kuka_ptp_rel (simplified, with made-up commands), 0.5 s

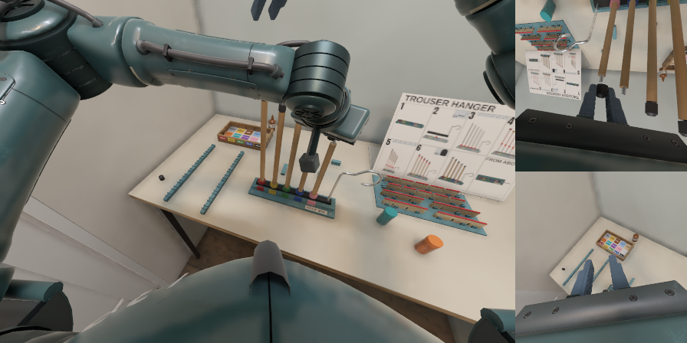R joints 109 17 -64 81 75 -85 -144, 554 11 1269, 65 37 -67, 49 -87 0, 27. L joints 110 7 -92 107 64 -65 -107, 438 -145 1080, 58 -46 -67, 62 79 0, 17. Torso joints 359. Base. Head 3 46. Camera 110 4 1288, 70 3 -72, 5 -100 0

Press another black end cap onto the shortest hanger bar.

R: PTP_REL {A1 -0.04, A2 0.06, A3 0.01, A4 0.00, A5 0.02, A6 0.03, A7 -0.05}
L: PTP_REL {A1 -0.66, A2 -1.36, A3 -0.45, A4 -2.59, A5 -0.24, A6 0.82, A7 -1.05}
L: GRIP(0.0)
